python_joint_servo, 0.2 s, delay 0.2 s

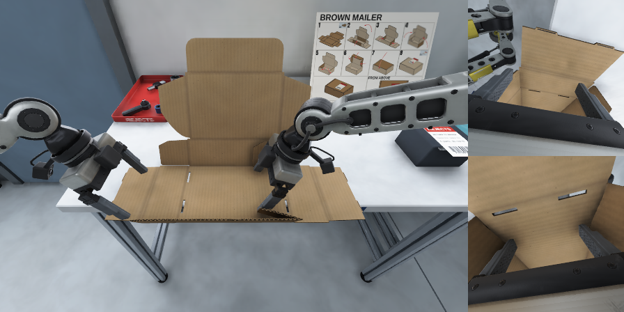R joints 99 34 -119 105 -77 46 -28, 420 -64 818, 0 36 -93, -100 0 0, 109. L joints 60 68 -67 113 97 -72 129, 389 224 846, 0 -43 -91, 100 0 0, 110. Torso joints 346. Base. Head 0 45. Camera 121 0 1221, 70 0 -71, 0 -100 0
right.servo_j([1.735, 0.598, -2.075, 1.829, -1.349, 0.803, -0.491])
right.gripper.move(0.109)
left.servo_j([1.047, 1.195, -1.174, 1.973, 1.698, -1.265, 2.257])
left.gripper.move(0.110)
torso.move(0.346)
base.move(0.000, 0.000, 0.000)
head.move(0.002, 0.789)

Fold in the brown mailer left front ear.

right.servo_j([1.730, 0.596, -2.078, 1.825, -1.352, 0.800, -0.493])
right.gripper.move(0.110)
left.servo_j([1.023, 1.165, -1.183, 2.103, 1.611, -1.240, 2.418])
